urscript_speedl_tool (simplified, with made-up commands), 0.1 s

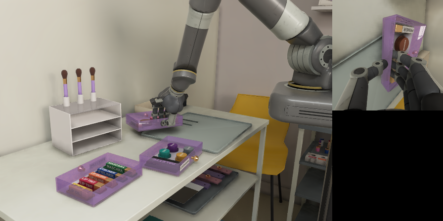R -8 388 1257, -28 81 51, -39 -58 72, 0, tips 0 -11 175, 30 12 178, 0 11 178, -30 11 178. Base. Camera 460, 0 26 96, 100 -1 0

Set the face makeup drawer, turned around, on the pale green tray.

speedl(in_tool([0.011, -0.045, -0.035, -0.01, -0.45, 0.66]), a=5)
rq_move(255)
set_thumb([0.000, 0.000, 0.000])
set_index([0.000, 0.000, 0.000])
set_middle([0.000, 0.000, 0.000])
set_ring([0.000, 0.000, 0.000])
set_base([0.000, 0.000, 0.00])
